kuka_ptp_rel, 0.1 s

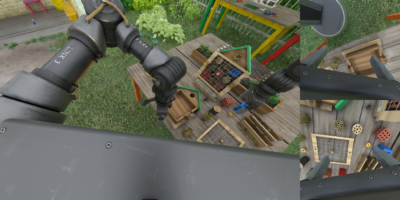R joints 108 66 -123 111 -72 1 -111, 429 -472 266, -1 0 -100, 89 -45 -1, 110. L joints 98 -9 -106 119 -71 -1 130, 331 -22 266, 0 0 -100, 100 7 0, 110. Torso joints 839. Base. Camera 116 8 777, 48 6 -88, 12 -99 0

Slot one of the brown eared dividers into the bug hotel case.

R: PTP_REL {A1 0.06, A2 0.15, A3 0.00, A4 0.13, A5 -0.03, A6 -0.05, A7 -0.02}
L: PTP_REL {A1 0.03, A2 -0.11, A3 0.04, A4 0.07, A5 -0.04, A6 -0.01, A7 0.19}
SET_base({forward 15.8, left -0.3, turn_left -2.30})
